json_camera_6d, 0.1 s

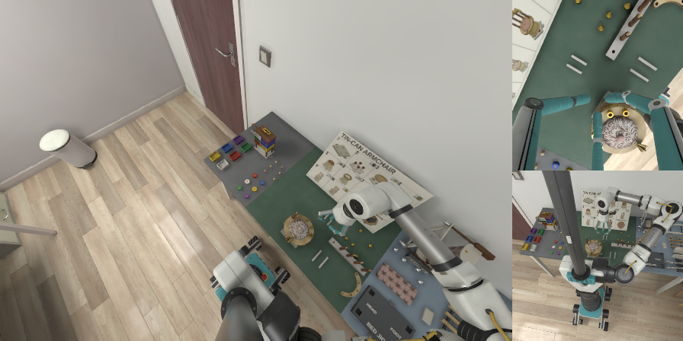R 308 218 779, -1 44 90, -73 61 -31, 26, tips 0 -19 200, 17 10 200, -17 9 199. Base. Camera 1773, 0 -45 -89
{"arm": {"position": [0.308, 0.218, 0.779], "rotation": [0.688, 0.655, -0.314, -0.726, 0.614, -0.310], "gripper": 0.026, "thumb": [0.000, -0.019, 0.200], "index": [0.017, 0.010, 0.200], "middle": [-0.017, 0.009, 0.199]}, "base": [0.000, 0.000, 0.000]}

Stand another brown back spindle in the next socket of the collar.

{"arm": {"position": [0.358, 0.262, 0.783], "rotation": [0.687, 0.653, -0.319, -0.726, 0.615, -0.306], "gripper": 0.026, "thumb": [0.000, -0.019, 0.200], "index": [0.017, 0.010, 0.200], "middle": [-0.016, 0.010, 0.199]}, "base": [0.000, 0.000, 0.000]}
